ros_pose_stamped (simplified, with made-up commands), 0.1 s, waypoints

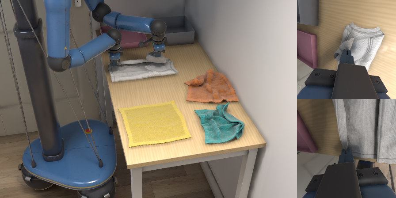R 266 40 36, -3 43 -90, 7 -90 -43, 4. L 494 12 86, 6 44 -90, 8 -90 -43, 2. Base. Camera 213 -1710 1093, 11 80 -60, 99 -14 0
right_pose: {position: {x: 0.2659, y: 0.0400, z: 0.0363}, orientation: {x: -0.975, y: -0.036, z: 0.006, w: 0.219}}
right_gripper: {position: 0.0037}
left_pose: {position: {x: 0.4944, y: 0.0117, z: 0.0857}, orientation: {x: -0.974, y: -0.034, z: -0.040, w: 0.222}}
left_gripper: {position: 0.0018}
base: {forward: 0.0000, left: 0.0000, turn_left: 0.000}

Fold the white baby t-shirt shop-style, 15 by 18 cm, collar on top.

right_pose: {position: {x: 0.2675, y: 0.0336, z: 0.0330}, orientation: {x: -0.966, y: -0.036, z: 0.006, w: 0.256}}
right_gripper: {position: 0.0051}
left_pose: {position: {x: 0.4941, y: -0.0172, z: 0.0670}, orientation: {x: -0.965, y: -0.034, z: -0.050, w: 0.255}}
left_gripper: {position: 0.0043}
base: {forward: 0.0000, left: 0.0002, turn_left: 0.000}
